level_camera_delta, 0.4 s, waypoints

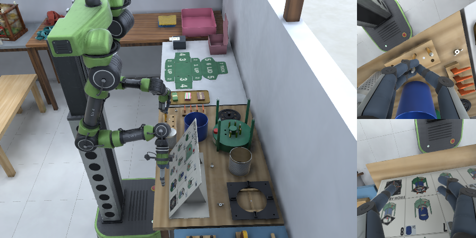R -112 1188 979, 0 100 0, 6 0 100, 87, tips 0 -53 146, 12 52 147, -12 52 147. L -122 1211 1498, 0 100 -1, 53 0 85, 0, tips 0 5 145, 12 -3 146, -12 -6 146. Base. Camera 1327, -2 65 76, 100 4 0

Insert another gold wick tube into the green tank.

R500500500500500500501t500500500i500501500m500501500 L521449488501500500500t500497499i500502499m500503499 B500500500
